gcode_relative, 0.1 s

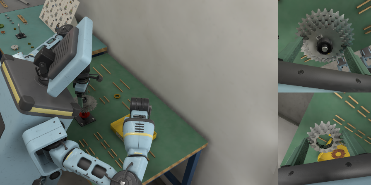R 391 -321 202, -1 0 -100, -78 63 1, 74. L 323 89 150, -1 1 -100, -62 -79 0, 92. Base. Camera -87 -1011 1192, 43 63 -65, 86 -51 7

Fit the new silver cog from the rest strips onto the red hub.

T1 G91 G1 X0.0 Y0.0 Z0.0 A0.0 B0.0 C0.0 S63.0
T2 G91 G1 X1.2 Y2.8 Z13.1 A0.0 B-0.1 C1.0 S56.3
